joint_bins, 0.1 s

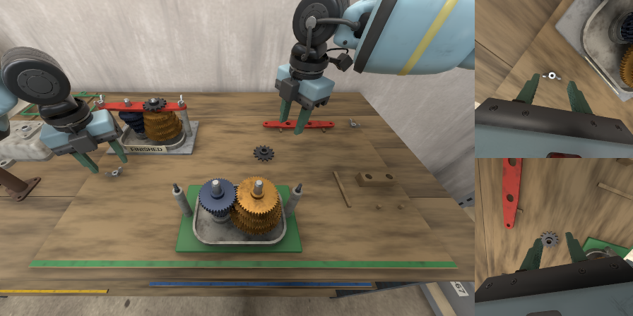R joints 142 25 -102 82 -72 89 -65, 575 -133 121, -1 0 -100, -86 -50 0, 44. L joints 131 59 -93 107 95 -92 78, 500 312 61, 0 0 -100, 49 -87 0, 54. Torso joints 318. Base. Head 0 49. Camera 220 0 396, 66 0 -75, 0 -100 0

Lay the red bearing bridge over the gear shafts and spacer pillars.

123 122 126 104 127 129 128 115 128 128 128 128 128 128 128 125 128 128 128 128 128 128
